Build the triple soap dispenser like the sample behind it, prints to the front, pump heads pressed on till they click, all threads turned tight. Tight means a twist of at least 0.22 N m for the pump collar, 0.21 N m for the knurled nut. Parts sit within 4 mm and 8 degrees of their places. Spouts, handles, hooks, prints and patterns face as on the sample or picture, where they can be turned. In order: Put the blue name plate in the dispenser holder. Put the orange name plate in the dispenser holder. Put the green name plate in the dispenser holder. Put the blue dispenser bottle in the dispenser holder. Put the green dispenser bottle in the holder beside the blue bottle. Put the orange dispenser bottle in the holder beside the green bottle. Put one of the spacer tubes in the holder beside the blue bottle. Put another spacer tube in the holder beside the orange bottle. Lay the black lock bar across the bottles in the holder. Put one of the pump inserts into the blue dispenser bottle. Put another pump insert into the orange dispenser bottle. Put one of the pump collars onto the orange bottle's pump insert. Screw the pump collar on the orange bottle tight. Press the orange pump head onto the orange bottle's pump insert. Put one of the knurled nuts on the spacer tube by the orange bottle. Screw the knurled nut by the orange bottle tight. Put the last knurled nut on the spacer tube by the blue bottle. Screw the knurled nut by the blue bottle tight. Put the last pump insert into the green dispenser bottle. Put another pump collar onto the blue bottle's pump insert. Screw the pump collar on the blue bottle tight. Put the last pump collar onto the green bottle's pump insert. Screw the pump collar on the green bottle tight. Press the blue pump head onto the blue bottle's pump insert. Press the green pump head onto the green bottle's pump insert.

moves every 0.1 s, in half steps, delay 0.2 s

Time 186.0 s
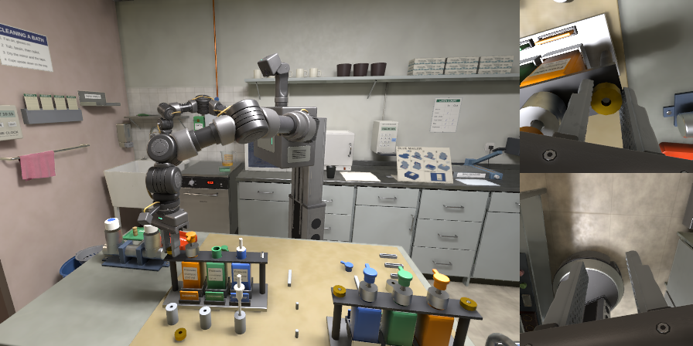C515 R365578633500600500488500599038e416496663 L441602413500600500427500568026e496510433

L502500501500606500500e500500500
L502500501500606500500e503504497
L502498501500604500500
L502498501500606500500e500500500
L502498501500606500500e497506501
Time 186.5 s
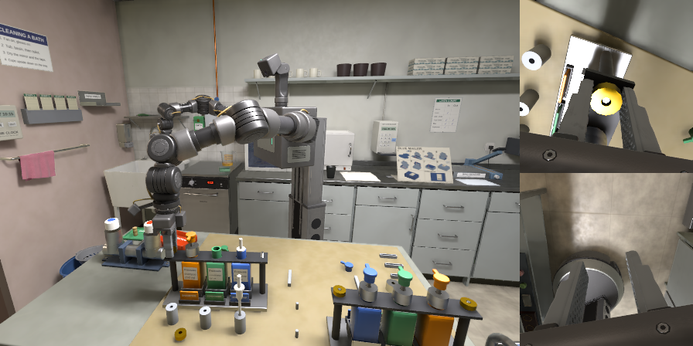C515 R365578633500600500488500599038e416496663 L441602413500600500517500599026e496510433

L502498501500604500500
L502498501500604500500
L502498501500606500500
L502498501500582500500
L500498500500540500500
